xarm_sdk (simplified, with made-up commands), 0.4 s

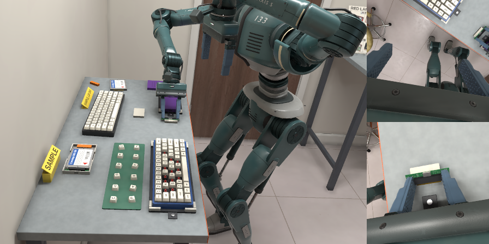R 404 10 16, 18 55 -81, 95 -30 1, 43. L 398 267 326, 0 0 -100, 0 -100 0, 110. Base. Camera 867 1066 667, -38 -77 -50, -92 39 9
right.set_servo_cartesian([403.5, 10.2, 15.8, 179.4, -35.5, 72.8])
right.set_gripper_position(336)
left.set_servo_cartesian([397.7, 267.2, 326.4, 179.9, 0.0, 0.0])
left.set_gripper_position(850)
base.move(0.0, 0.0, 0.0)

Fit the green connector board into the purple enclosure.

right.set_servo_cartesian([405.0, 9.9, 19.4, 178.8, -35.6, 72.6])
right.set_gripper_position(305)
left.set_servo_cartesian([398.0, 267.3, 326.4, 179.9, 0.0, 0.0])
base.move(-0.2, 0.1, 0.0)
